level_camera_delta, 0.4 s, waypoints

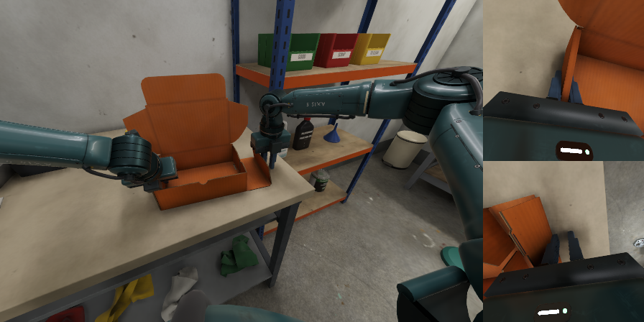R 87 351 449, 1 100 0, 95 -1 30, 18. L -232 337 363, -18 80 57, 95 0 31, 10. Base. Camera 1214, 0 59 81, 100 0 0

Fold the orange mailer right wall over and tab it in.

R486470498500499500502 L496519503503500502499 B500500500
